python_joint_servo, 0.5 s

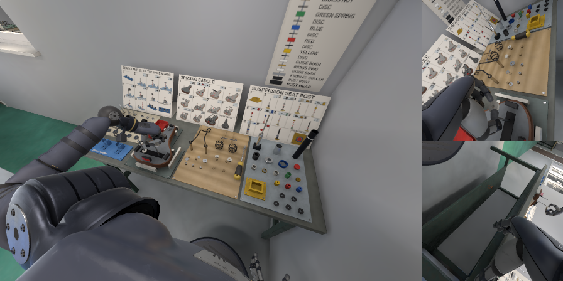R joints -50 12 -5 100 125 -31 135, 229 -164 702, 95 -2 -30, -5 98 -22, 96, tips 15 -12 123, 21 106 124, 4 106 125, -13 107 122, -28 104 102. L joints -42 55 46 111 90 -68 -41, 346 480 935, 0 -1 -100, -84 54 0, 9, tips 18 -29 108, 18 -62 109, 6 -45 63, -10 -42 56, -22 -42 51. Torso joints 739. Head 32 49. Camera 116 41 1448, 56 35 -75, 52 -85 0
right.servo_j([-0.872, 0.208, -0.087, 1.738, 2.184, -0.545, 2.351])
right.gripper.move(0.096)
right.move_thumb(0.015, -0.012, 0.123)
right.move_index(0.021, 0.106, 0.124)
right.move_middle(0.004, 0.106, 0.125)
right.move_ring(-0.013, 0.107, 0.122)
right.move_little(-0.028, 0.104, 0.102)
left.servo_j([-0.740, 0.963, 0.807, 1.934, 1.574, -1.192, -0.718])
left.gripper.move(0.009)
left.move_thumb(0.018, -0.029, 0.108)
left.move_index(0.018, -0.062, 0.109)
left.move_middle(0.006, -0.045, 0.063)
left.move_ring(-0.010, -0.042, 0.056)
left.move_little(-0.022, -0.042, 0.051)
torso.move(0.739)
head.move(0.551, 0.849)

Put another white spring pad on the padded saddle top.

left.servo_j([-0.735, 0.958, 0.836, 1.879, 1.585, -1.214, -0.770])
left.gripper.move(0.000)
left.move_thumb(0.018, -0.040, 0.102)
left.move_index(0.020, -0.050, 0.103)
left.move_middle(0.006, -0.044, 0.064)
left.move_ring(-0.011, -0.042, 0.056)
left.move_little(-0.021, -0.041, 0.052)
